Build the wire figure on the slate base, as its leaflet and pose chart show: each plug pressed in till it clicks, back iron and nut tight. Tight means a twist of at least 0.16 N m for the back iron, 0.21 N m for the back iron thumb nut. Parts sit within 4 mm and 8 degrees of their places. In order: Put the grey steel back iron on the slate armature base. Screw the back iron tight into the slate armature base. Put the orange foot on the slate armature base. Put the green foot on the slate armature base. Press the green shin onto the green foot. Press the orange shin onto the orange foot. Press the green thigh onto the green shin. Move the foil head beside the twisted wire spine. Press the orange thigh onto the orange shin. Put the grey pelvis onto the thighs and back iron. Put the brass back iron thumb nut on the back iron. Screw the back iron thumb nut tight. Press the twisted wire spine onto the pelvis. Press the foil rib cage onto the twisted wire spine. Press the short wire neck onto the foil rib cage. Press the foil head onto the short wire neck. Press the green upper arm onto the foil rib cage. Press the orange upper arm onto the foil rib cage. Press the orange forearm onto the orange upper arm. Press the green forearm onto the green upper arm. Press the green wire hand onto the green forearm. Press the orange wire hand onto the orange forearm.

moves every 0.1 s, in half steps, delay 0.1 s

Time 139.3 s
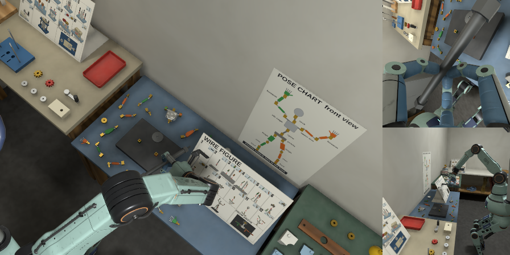C563 R500817374448563558535578448008t500480632i505505632m494505632e476716316

B521539525
B520538525
B519536524
B518533522
B517531520
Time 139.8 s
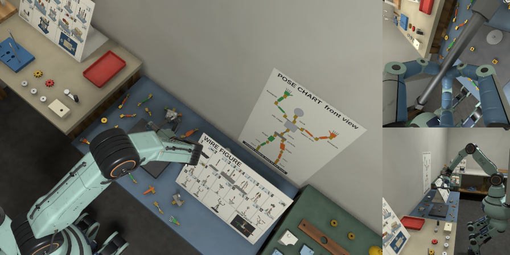C563 R484817403443563553540578451008t500480632i505505632m494505632e466716342

B515527518
R500498498 B513524516
B512520514
B509516511
B507512508
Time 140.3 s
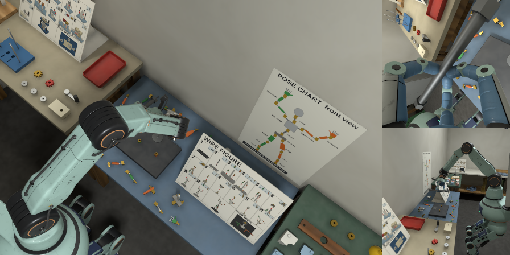C563 R472817421440563549543578454008t500480632i505505632m494505632e458716358

B504507505
hold
hold
R502500498504500500500
R512506497516498498500
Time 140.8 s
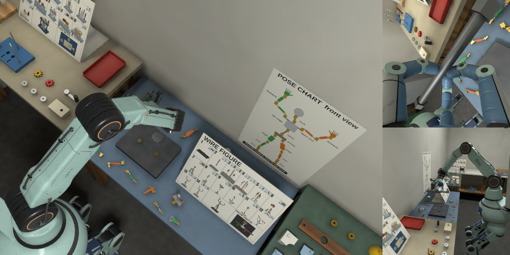C563 R469817425439563549543578454008t500480632i505505632m494505632e457716360

R525516495533496496500
R537524492549498492500
R543528491562500485500
R548530489567504475500
R550532490568508470500
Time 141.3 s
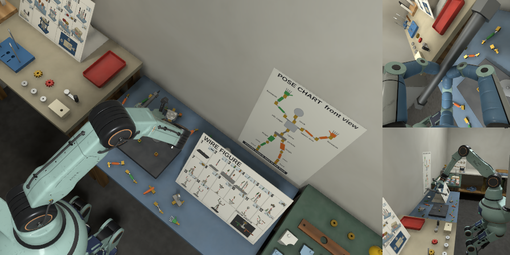C563 R477822423442547567550585484008t500480632i505505632m494505632e466723358

R548532487565514461500
R548532487562518455500
R548532489554522450500
R545532491547526445500
R543530491541528440500
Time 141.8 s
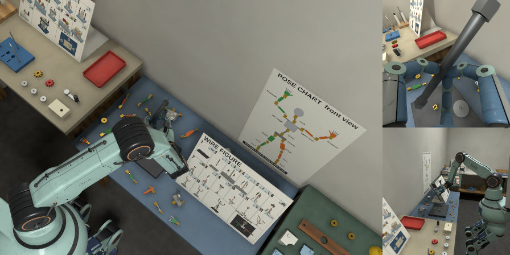C563 R491829421465518592579558519008t500480632i505505632m494505632e478739355

R539526490535530442500
R533526494526528447500
R522524499517524456500
R505522507509516471500
R493518511504510484500
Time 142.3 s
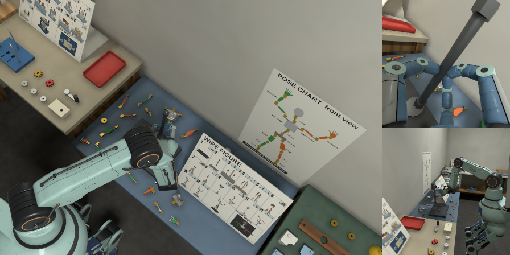C563 R502837419496500600600504504008t500480632i505505632m494505632e484753356

R493510511
hold
R500500500
hold
R498500500
R490504503
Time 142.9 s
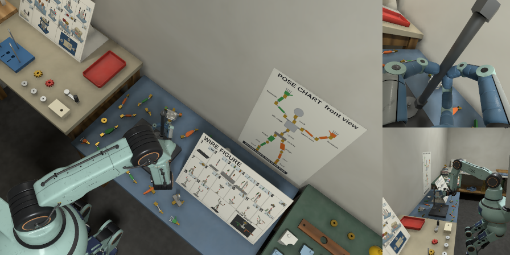C563 R501839421499500600600500501008t500480632i505505632m494505632e484754357

R479510506500498500500
R477512505
R481512504500498500500
R490510503
R496508502
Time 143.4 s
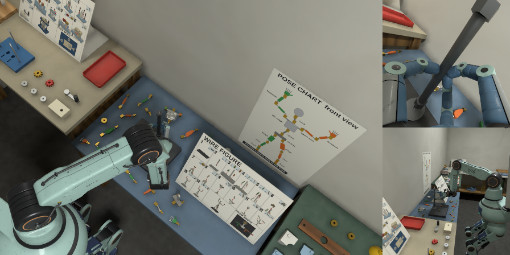C563 R497842422498500600600500502008t500480632i505505632m494505632e483756359

hold
hold
hold
R500504500
R500510502498500502500
R500510502
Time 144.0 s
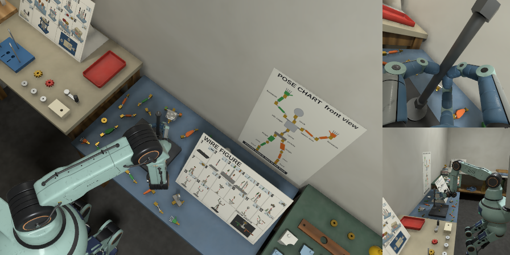C563 R496843422497500600600500503008t500480632i505505632m494505632e483758360

R500510500500500500500
R500510498
R500508500
R500508500
R500508500
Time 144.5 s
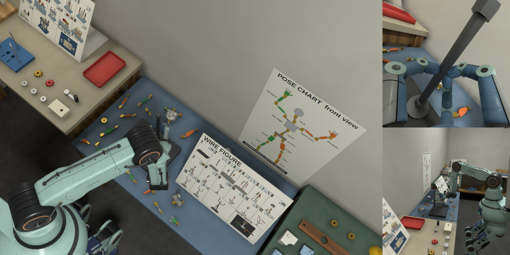C563 R496846423497500600600501503008t500480632i505505632m494505632e484760360

hold
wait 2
R502498500t500512493i490492489m510492489
Rt500506498i502499497m498499497
R500498496t500501500i510504500m489504500
R502498486i512505501m489504501
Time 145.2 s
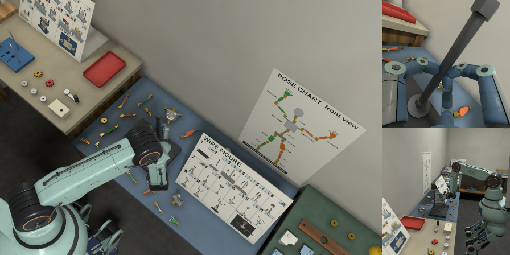C563 R496847423497500600600501503010t500479633i507506631m494506631e484761360

R503498476i512504502m489503502
R502500480i506502501
Ri502501500m498501500
Ri499500500
Rm501500500
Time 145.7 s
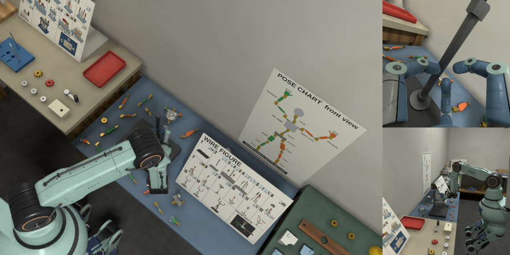C563 R496847419498500600600501502024t500481632i518510633m482510633e485761358

hold
hold
R501490476497492490500t500497500i502501500m498501500
R501478454497482473500
R501464460493470455500
R501454478491458439500
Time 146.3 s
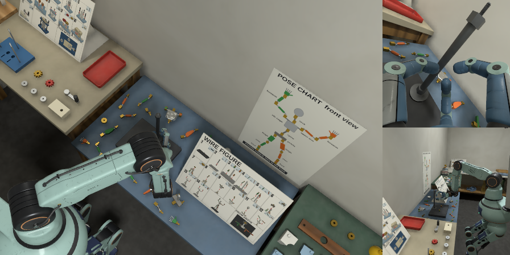C563 R496844413489503599599488511027t500478632i519511633m482511633e486758354

R502450486490450426500
R501452488491448422500
R499452490493446423500
R499452492495442423500
R499454494496442427500
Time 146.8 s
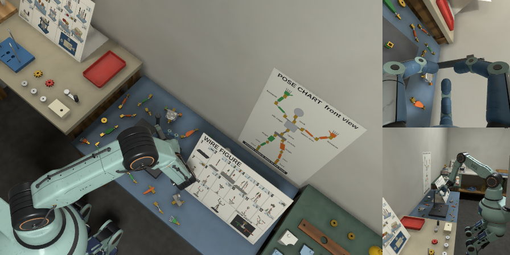C563 R495831409455535582547431555029t500478632i519511633m481511633e479735349

R498454496496440429500
R498454496496438429500
R498454498498434431500
R496458502497432435500
R493462505497432439500
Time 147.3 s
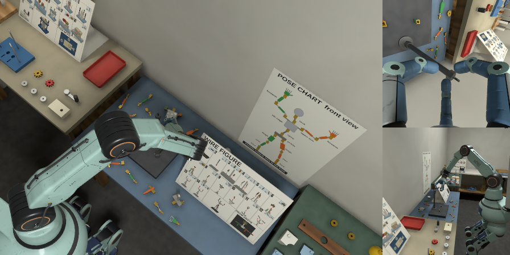C563 R494820407449566555471427561029t500478632i519511633m481511633e468721351

R493466509498430443500
R494470513498426445500
R494476517496424447500
R495482524494422449500
R496490532493422453500
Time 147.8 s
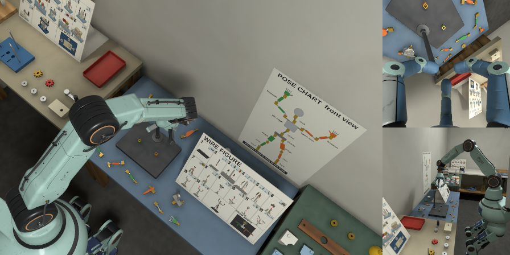C563 R493813409465591521410461519029t500478632i519511633m481511633e454711355

R500498536495424457500
R502504536494430461500
R502508536494440467500
R502510532495450473500
R503510527496462481500
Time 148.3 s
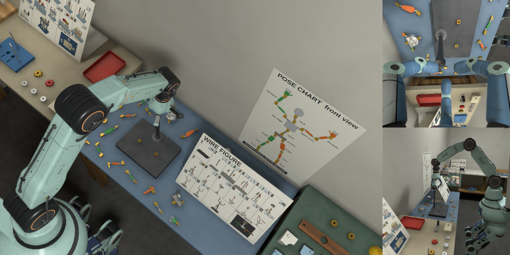C563 R494814418493600502409494459029t500478632i519511633m481511633e445709362

R502506516499478490500
hold
hold
R498514498500502500500
R496528500500504498500
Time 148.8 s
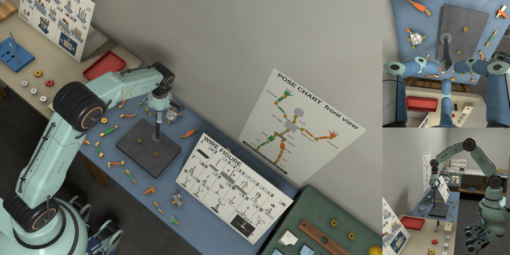C563 R495815421500600500415500447029t500478632i519511633m481511633e444710365

R496534502500506498500
R496534500500506500500
R498528500
R500522500
R500514500
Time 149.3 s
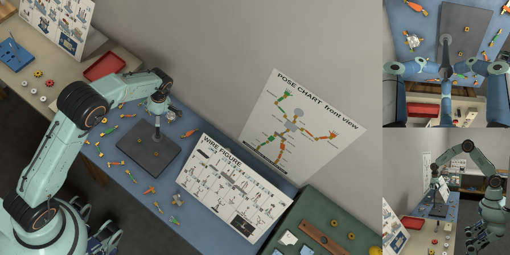C563 R494823421500600500413500450029t500478632i519511633m481511633e445713367

R500510500
hold
hold
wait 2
Rt500506500i495497500m504498500
hold
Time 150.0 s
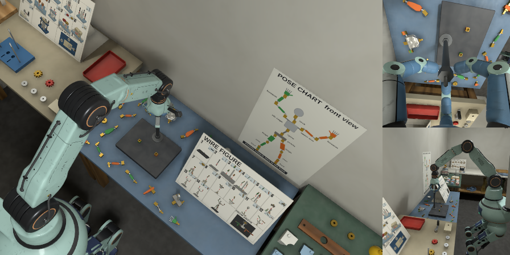C563 R494825421500600500413500450027t500479632i519511633m481511633e446713367

Rm504498500
Rt500499500i495497500m504497500
R500500498500508500500i498499500m501500500
R500500498500546500500t500504497i493496495m507496495
R500500500500586498500t500511494i487493490m513493490
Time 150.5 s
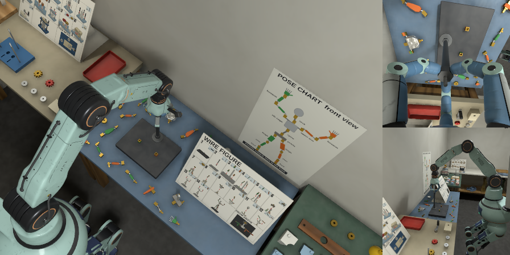C563 R494825421500600500407500463019t500481632i514507633m485509633e446713367

R500500500498606498500t500514491i482490485m518489485
R500500500500610500500i483491486
R500500500500610500500t500512492
R502498500500610500500
R502498500500610498500
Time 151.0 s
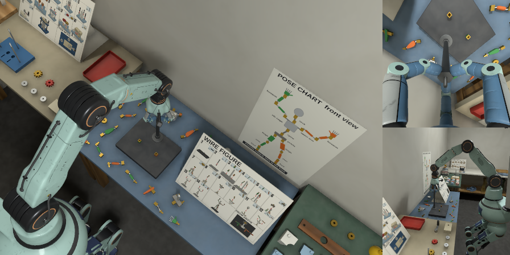C563 R493825421500600500419500559017t500484632i512508632m485509632e446713368

R502498500500610498500
R502498500500608500500
R502498500500608500500
R504498498500610500500
R504498498500610498500
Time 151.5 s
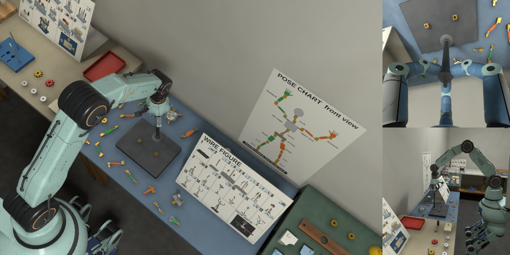C563 R493825421500600500498500600017t500484632i512508632m485509632e446713368

R502498498500610498500
R502498496500610500500
R502498496500608500500
R502498496500610498500
R502498496500610498500i485489487m519491486
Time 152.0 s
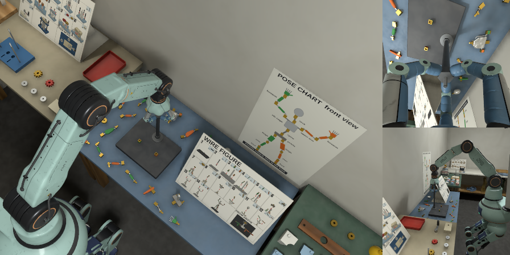C563 R494826422500600500585500553017t500484632i512508632m485509632e446714368

R501498494500608500500
R501498494500610500500
R500498496500610498500
R500498496500612498500
R498498496500610498500
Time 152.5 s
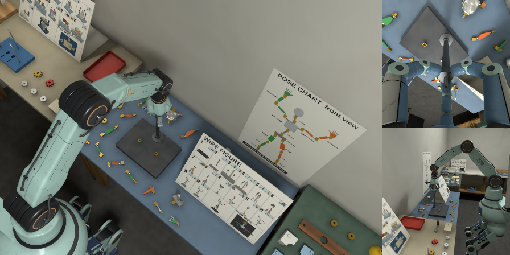C563 R494826421500600500589500455017t500484632i513508632m485509632e446714368

R498498496500610500500
R498498496500608500500
R498498496500610500500
R498498498500610498500
R498498498500612498500
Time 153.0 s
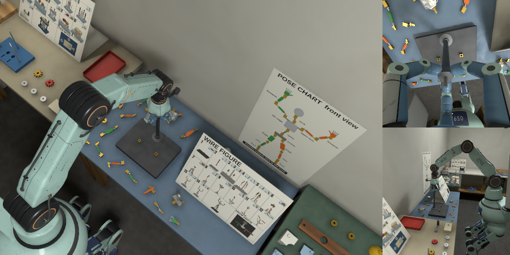C563 R494826421500600500497500400017t500483632i513508632m485509632e446714368

R498498498500604500500
R498498498500564500500
R498498500498522500500
hold
hold
